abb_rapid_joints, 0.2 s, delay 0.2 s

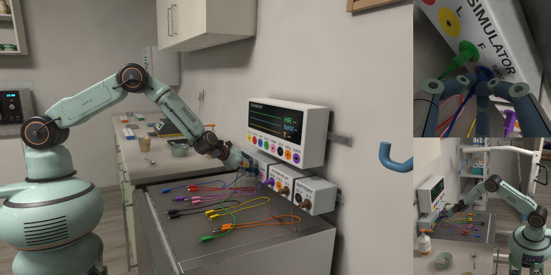R joints 109 57 85 128 25 -74, -218 -755 84, -1 -83 -56, -88 -26 40, 7, tips 0 -17 146, -1 -1 137, -14 9 146. Torso joints 281. Base. Camera -1095 -196 483, 90 -36 -24, -38 -93 0
MoveAbsJ [108.6,57.0,85.0,128.1,24.6,-73.9], vmax, fine, tool0;
g_MoveTo 6.9;
Set_thumb [0.0,-17.1,145.5];
Set_index [-1.0,-0.6,137.0];
Set_middle [-13.6,8.8,146.2];
Set_torso [281.1];
Set_base [0.0,0.0,0.0];

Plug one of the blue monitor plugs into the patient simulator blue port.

MoveAbsJ [108.5,57.2,84.7,128.4,24.6,-74.1], vmax, fine, tool0;
g_MoveTo 12.7;
Set_thumb [0.0,-20.6,145.5];
Set_index [1.5,0.9,136.9];
Set_middle [-16.6,9.8,146.2];
Set_base [0.0,0.3,0.0];
